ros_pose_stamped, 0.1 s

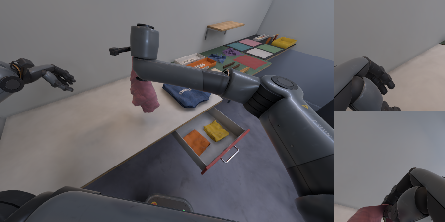R 626 205 1236, 53 24 -81, 78 24 58, 0, tips 14 43 123, 24 50 125, 6 51 126, -13 48 121. L 477 496 1139, 31 -31 -90, -87 -47 -14, 34, tips 16 -22 123, 26 -72 125, 6 -72 125, -15 -72 121. Base. Head 9 49. Camera 128 12 1437, 65 10 -75, 15 -99 0
right_pose: {position: {x: 0.6261, y: 0.2051, z: 1.2360}, orientation: {x: 0.559, y: 0.771, z: 0.264, w: 0.152}}
right_gripper: {position: 0.0000}
right_thumb: {thumb_x: 0.0142, thumb_y: 0.0426, thumb_z: 0.1233}
right_index: {index_x: 0.0237, index_y: 0.0502, index_z: 0.1248}
right_middle: {middle_x: 0.0056, middle_y: 0.0506, middle_z: 0.1262}
right_ring: {ring_x: -0.0126, ring_y: 0.0476, ring_z: 0.1210}
left_pose: {position: {x: 0.4771, y: 0.4960, z: 1.1385}, orientation: {x: 0.828, y: -0.513, z: 0.220, w: 0.050}}
left_gripper: {position: 0.0339}
left_thumb: {thumb_x: 0.0165, thumb_y: -0.0216, thumb_z: 0.1233}
left_index: {index_x: 0.0258, index_y: -0.0719, index_z: 0.1248}
left_middle: {middle_x: 0.0056, middle_y: -0.0722, middle_z: 0.1246}
left_ring: {ring_x: -0.0148, ring_y: -0.0721, ring_z: 0.1212}
base: {forward: 0.0000, left: 0.0000, turn_left: 0.000}
head: {pan: 0.150, tilt: 0.849}

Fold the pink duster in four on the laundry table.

right_thumb: {thumb_x: 0.0231, thumb_y: 0.0798, thumb_z: 0.1019}
right_index: {index_x: 0.0218, index_y: 0.0257, index_z: 0.1120}
right_middle: {middle_x: 0.0056, middle_y: 0.0355, middle_z: 0.1176}
right_ring: {ring_x: -0.0131, ring_y: 0.0483, ring_z: 0.1210}
left_gripper: {position: 0.0341}
left_thumb: {thumb_x: 0.0165, thumb_y: -0.0210, thumb_z: 0.1234}
left_index: {index_x: 0.0256, index_y: -0.0723, index_z: 0.1248}
left_middle: {middle_x: 0.0056, middle_y: -0.0723, middle_z: 0.1246}
left_ring: {ring_x: -0.0147, ring_y: -0.0722, ring_z: 0.1211}
base: {forward: -0.0002, left: 0.0000, turn_left: 0.000}
